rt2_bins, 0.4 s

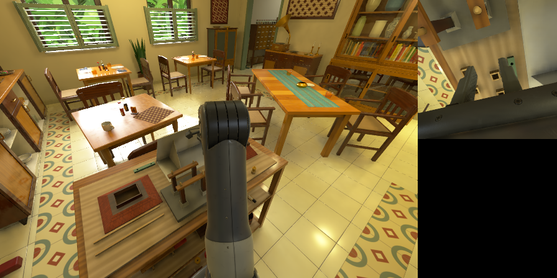R 498 -251 186, 0 1 -100, 100 -1 0, 36. Base. Camera 11 101 719, 65 -48 -59, -59 -80 0

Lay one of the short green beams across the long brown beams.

0 151 82 80 128 129 127 172 128 128 128
